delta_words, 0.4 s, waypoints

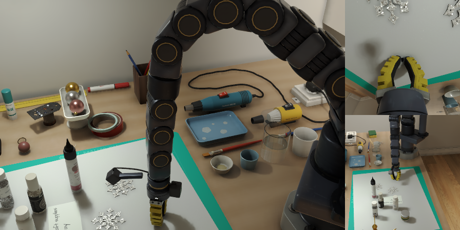R -27 670 580, -1 100 0, 20 0 98, 9. Camera 1440, 0 58 82, 100 0 0

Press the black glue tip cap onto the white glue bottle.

R right 0 close 9
